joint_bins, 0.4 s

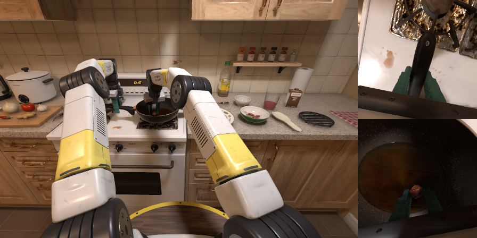R joints -23 65 4 41 -14 58 5, 819 167 53, 31 14 -94, -41 91 0, 29. L joints 18 56 12 40 -20 73 -96, 799 374 84, 15 5 -99, 99 5 16, 29. Camera -43 3 516, 86 1 -51, 1 -100 0

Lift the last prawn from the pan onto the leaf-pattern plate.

128 126 127 132 127 125 129 59 128 128 128 128 128 128 128 58
